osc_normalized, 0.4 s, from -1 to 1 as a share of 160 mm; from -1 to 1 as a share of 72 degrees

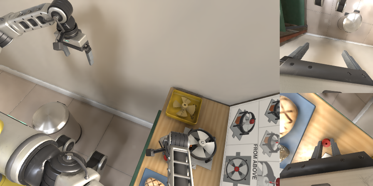R 269 -465 15, 0 0 -100, 68 74 0, 27. L 439 24 226, 0 0 -100, 0 100 0, 110. Base. Camera 73 -409 749, 50 20 -84, 41 -91 2

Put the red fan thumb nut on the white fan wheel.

[0.020, -0.018, 0.376, 0.000, -0.001, 0.069, 1.00, 0.000, 0.000, 0.000, 0.000, 0.000, 0.000, -1.00, 0.000, 0.000, 0.000]
